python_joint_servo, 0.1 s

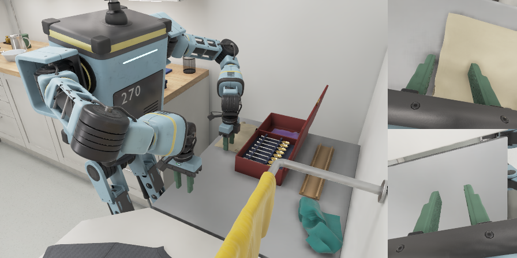R joints 102 28 -120 120 76 -64 5, 327 -109 101, 1 0 -100, -100 0 -1, 34. L joints 68 64 -98 121 57 -69 65, 297 303 19, -1 3 -100, 1 100 3, 49. Torso joints 510. Base. Camera 747 -718 750, -45 73 -50, 86 51 -2
right.servo_j([1.776, 0.481, -2.095, 2.091, 1.327, -1.119, 0.087])
right.gripper.move(0.034)
left.servo_j([1.191, 1.115, -1.713, 2.113, 1.000, -1.211, 1.126])
left.gripper.move(0.049)
torso.move(0.510)
base.move(0.000, 0.000, 0.000)

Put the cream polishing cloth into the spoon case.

left.servo_j([1.181, 1.109, -1.715, 2.102, 0.990, -1.201, 1.127])
